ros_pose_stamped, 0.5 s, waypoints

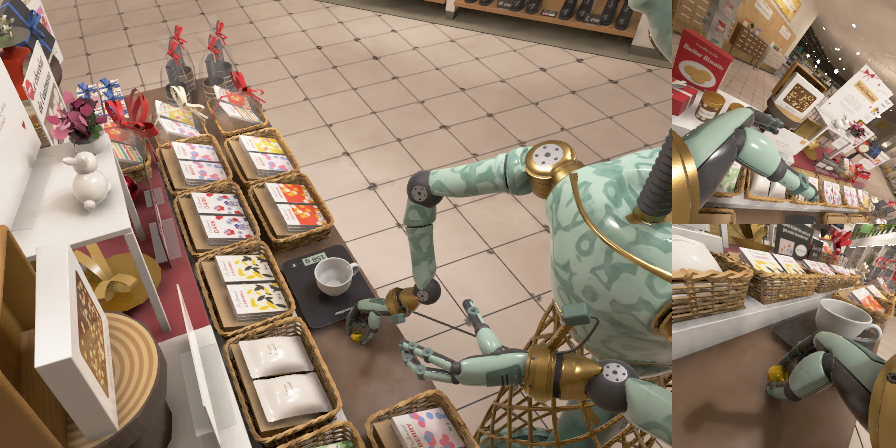R 397 -255 13, 47 25 -85, 48 -88 0, 13, tips 13 22 105, 13 59 105, 5 37 62. L 400 57 463, 22 -96 -14, -96 -24 17, 81, tips 13 10 103, 18 -89 104, 3 -89 105. Camera 635 415 1046, -20 -69 -70, -95 30 -2
right_pose: {position: {x: 0.3967, y: -0.2554, z: 0.0132}, orientation: {x: -0.932, y: -0.236, z: -0.267, w: 0.069}}
right_gripper: {position: 0.0130}
right_thumb: {thumb_x: 0.0128, thumb_y: 0.0219, thumb_z: 0.1046}
right_index: {index_x: 0.0132, index_y: 0.0585, index_z: 0.1051}
right_middle: {middle_x: 0.0051, middle_y: 0.0365, middle_z: 0.0622}
left_pose: {position: {x: 0.3995, y: 0.0568, z: 0.4627}, orientation: {x: 0.629, y: -0.420, z: 0.475, w: 0.450}}
left_gripper: {position: 0.0806}
left_thumb: {thumb_x: 0.0127, thumb_y: 0.0103, thumb_z: 0.1033}
left_index: {index_x: 0.0178, index_y: -0.0890, index_z: 0.1043}
left_middle: {middle_x: 0.0034, middle_y: -0.0895, middle_z: 0.1053}

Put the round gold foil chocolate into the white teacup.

right_gripper: {position: 0.0000}
right_thumb: {thumb_x: 0.0128, thumb_y: 0.0292, thumb_z: 0.1039}
right_index: {index_x: 0.0131, index_y: 0.0529, index_z: 0.1044}
right_middle: {middle_x: 0.0051, middle_y: 0.0369, middle_z: 0.0625}
left_pose: {position: {x: 0.3994, y: 0.0568, z: 0.4628}, orientation: {x: 0.629, y: -0.420, z: 0.475, w: 0.450}}
